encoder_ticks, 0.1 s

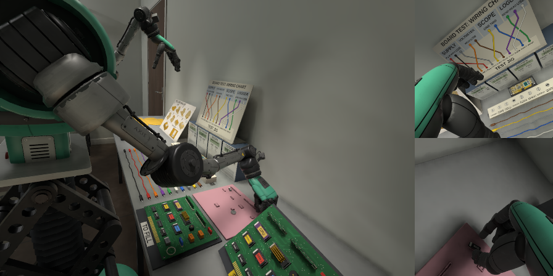R joints 42 11 -32 53 -9 -91 98, 570 -282 28, -1 -1 -100, 18 -98 1, 9, tips 15 29 124, 15 64 126, 6 43 74, -10 40 66, -22 39 59. L joints 71 57 -24 119 70 -113 41, 420 264 498, 0 0 -100, -100 0 0, 96, tips 15 12 123, 21 -106 124, 4 -106 125, -13 -107 122, -28 -104 102. Torso joints 341. Base. Camera 49 -610 478, 56 77 -31, 82 -57 9
2525,2174,1688,2646,1941,1016,3163,9,15,29,124,15,64,126,6,43,74,-10,40,66,-22,39,59,2856,2697,1772,3406,2849,762,2517,96,15,12,123,21,-106,124,4,-106,125,-13,-107,122,-28,-104,102,341,0,0,2048

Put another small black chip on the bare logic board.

2528,2164,1686,2611,1936,1042,3174,9,15,29,124,15,65,126,6,43,74,-10,40,65,-21,39,59,2856,2697,1772,3406,2849,762,2517,96,15,12,123,21,-106,124,4,-106,125,-13,-107,122,-28,-104,102,341,0,0,2048
